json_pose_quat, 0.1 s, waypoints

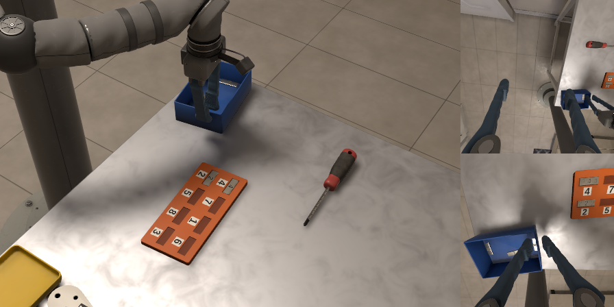R 492 142 861, -1 0 -100, 44 -90 0, 22. L 540 501 1102, 0 0 -100, 21 -98 0, 124. Camera 1371 -518 1886, -53 44 -73, 65 76 -2
{"right": {"position": [0.492, 0.142, 0.861], "rotation": [0.001, 0.975, 0.224, -0.004], "gripper": 0.022}, "left": {"position": [0.540, 0.501, 1.102], "rotation": [0.000, -0.994, -0.107, 0.000], "gripper": 0.124}}

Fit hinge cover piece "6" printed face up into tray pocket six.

{"right": {"position": [0.492, 0.142, 0.846], "rotation": [0.000, 0.975, 0.220, -0.003]}, "left": {"position": [0.540, 0.500, 1.102]}}
